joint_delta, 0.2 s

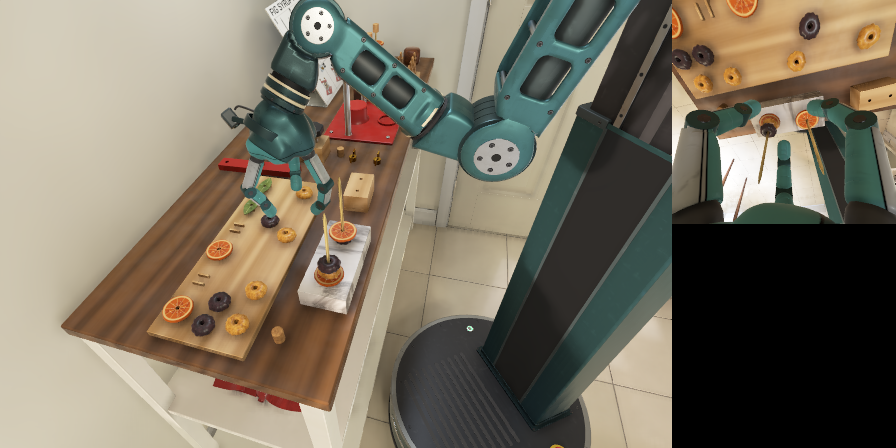R joints 34 9 119 27 -96 146, 411 -162 987, 0 0 -100, -98 -19 0, 63, tips 0 -40 152, 34 20 153, -34 20 152. Torso joints 783. Base. Camera 478 296 1356, -20 -70 -69, -94 34 -7

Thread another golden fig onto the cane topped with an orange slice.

R534507392514580425499t500500500i500500500m500500500 B500500500
